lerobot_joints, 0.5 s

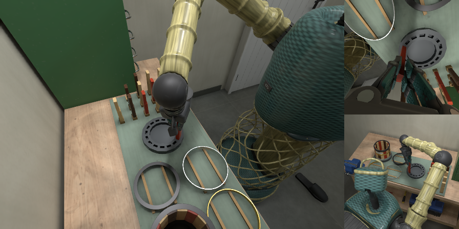R joints 122 -1 64 88 130 88 11, 632 183 165, -15 -31 -94, 89 -45 0, 13. Torso joints 591. Base. Camera 691 562 653, -6 -65 -76, -100 8 1
{"j1.pos": 122.1, "j2.pos": -1.4, "j3.pos": 63.7, "j4.pos": 88.1, "j5.pos": 129.5, "j6.pos": 88.0, "j7.pos": 10.7, "grip.pos": 11, "t1.pos": 590.6, "forward.pos": 0.0, "left.pos": 0.0, "turn_left.pos": 0.0}

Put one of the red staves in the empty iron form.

{"j1.pos": 121.6, "j2.pos": -1.5, "j3.pos": 63.4, "j4.pos": 88.4, "j5.pos": 129.1, "j6.pos": 87.3, "j7.pos": 11.0, "grip.pos": 6, "t1.pos": 590.6, "forward.pos": 0.0, "left.pos": 0.0, "turn_left.pos": 0.0}
